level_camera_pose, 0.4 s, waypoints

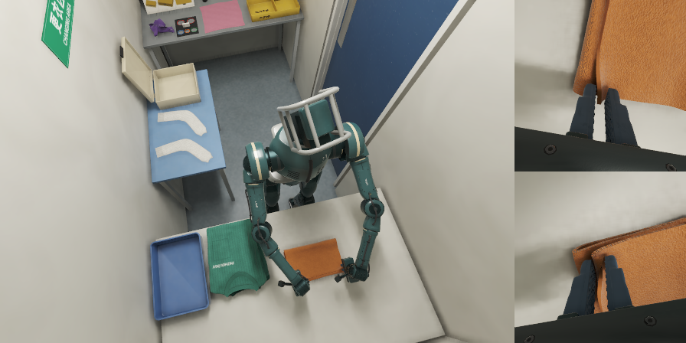R 151 1465 14, -4 99 16, -21 -17 96, 13. L 413 1464 72, -4 99 16, -21 -17 96, 12. Base. Camera 1505, -3 92 40, 100 3 0
R538866253496599516479483596013 L603866268496599516479483596012 B500500500

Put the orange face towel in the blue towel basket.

R538866252496599516479483596024 L603865267496599516479483596024
